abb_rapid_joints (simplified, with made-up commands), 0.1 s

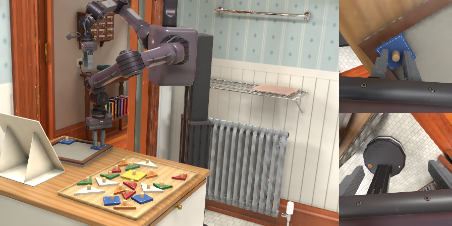R joints -41 142 60 114 -77 38 154, 423 -161 338, -4 3 -100, 10 -99 -4, 110. L joints 85 40 -112 108 -67 -11 85, 403 156 37, 0 0 -100, 95 32 0, 24. Torso joints 785. Base. Camera 631 2052 682, -27 -93 -25, -96 27 5
T_ROB_R: MoveAbsJ [-40.8,141.5,60.1,114.0,-76.8,37.5,154.1], v10, fine, tool0;
T_ROB_R: g_MoveTo 110.0;
T_ROB_L: MoveAbsJ [84.8,39.6,-112.4,107.6,-66.5,-11.4,84.9], v10, fine, tool0;
T_ROB_L: g_MoveTo 24.2;
Set_torso [785.0];
Set_base [0.0,0.0,0.0];

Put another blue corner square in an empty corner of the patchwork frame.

T_ROB_L: MoveAbsJ [86.5,40.7,-111.2,109.5,-68.6,-10.2,85.9], v100, fine, tool0;
Set_base [0.1,0.1,0.0];
